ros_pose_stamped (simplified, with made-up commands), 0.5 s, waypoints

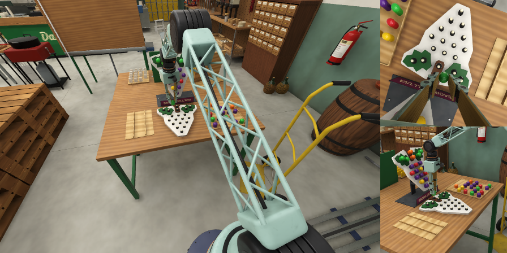R 1034 101 938, 0 -1 -100, -20 98 -1, 32. Camera 60 191 1591, 69 -17 -70, -23 -97 0
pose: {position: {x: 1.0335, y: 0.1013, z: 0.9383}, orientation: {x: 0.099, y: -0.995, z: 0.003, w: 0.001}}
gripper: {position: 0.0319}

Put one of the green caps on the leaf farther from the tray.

pose: {position: {x: 1.0351, y: 0.1806, z: 0.9302}, orientation: {x: 0.105, y: -0.994, z: 0.000, w: -0.001}}
gripper: {position: 0.0000}
